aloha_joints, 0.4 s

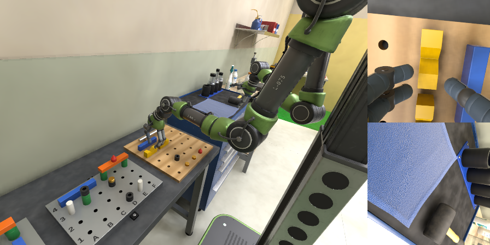R joints 31 -20 137 0 -108 -1, 382 -395 1094, 65 -37 -67, 58 -34 74, 126, tips 0 -75 146, 12 74 147, -12 74 147. L joints -9 5 86 -13 -53 -169, 564 182 923, 0 11 -99, 100 0 0, 32, tips 0 25 145, 12 -24 146, -12 -24 146. Torso joints 802. Base. Camera 80 728 1439, 45 -76 -47, -82 -56 11
[-0.151, 0.095, 1.499, -0.227, -0.921, -2.951, 0.25, 0.000, 0.025, 0.145, 0.012, -0.024, 0.146, -0.012, -0.024, 0.146, 0.533, -0.357, 2.382, 0.007, -1.884, -0.009, 1.00, 0.000, -0.075, 0.146, 0.012, 0.074, 0.147, -0.012, 0.074, 0.147, 0.802, 0.000, 0.000, 0.000]

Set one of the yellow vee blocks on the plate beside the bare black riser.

[-0.153, 0.105, 1.400, -0.246, -0.834, -2.920, 0.25, 0.000, 0.025, 0.145, 0.012, -0.024, 0.146, -0.012, -0.023, 0.146, 0.533, -0.357, 2.382, 0.007, -1.884, -0.009, 1.00, 0.000, -0.075, 0.146, 0.012, 0.074, 0.147, -0.012, 0.074, 0.147, 0.802, 0.000, 0.000, 0.000]
